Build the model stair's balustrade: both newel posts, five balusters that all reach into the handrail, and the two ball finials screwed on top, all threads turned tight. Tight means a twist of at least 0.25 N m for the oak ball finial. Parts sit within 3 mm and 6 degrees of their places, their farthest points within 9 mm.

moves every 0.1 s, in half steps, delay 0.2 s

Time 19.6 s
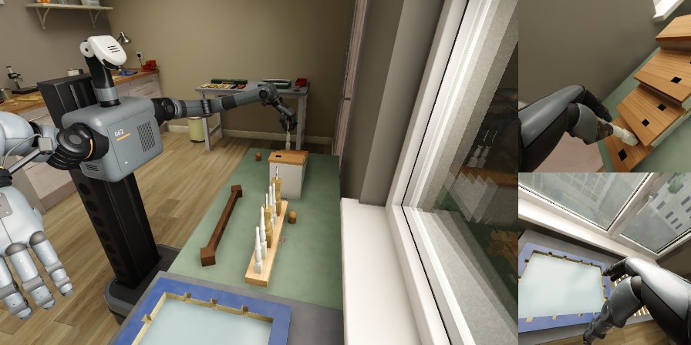C529 R417576318500600500571500429096t517487622i529606623m506607625r482607621e320533380 L535620578505600502408504538005t517463624i524443624m506441625r486457557e425595594

L500502500
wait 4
L500506500
L502510501
L502514501
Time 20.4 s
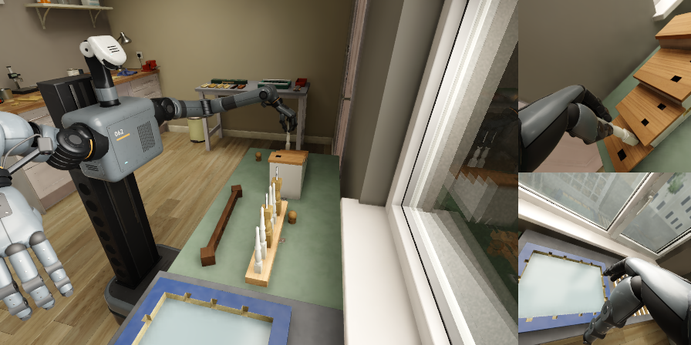C529 R417576318500600500571500429096t517487622i529606623m506607625r482607621e320533380 L535621578506600502408504538005t517463624i524443624m506441625r486457557e425595594

L502518501
L502520501
L501522503
L499526502
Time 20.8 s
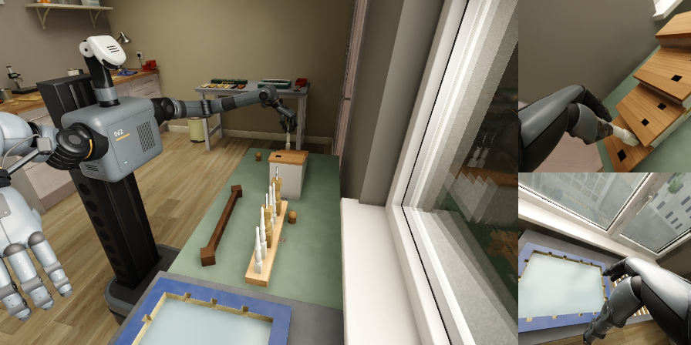C529 R416576317500600500571500429096t517487622i529606623m506607625r482607621e320533380 L536622578506600502408505538004t517463624i524443624m506441624r486457557e425596594

L499528502
L499528502
L501528503
L501528503
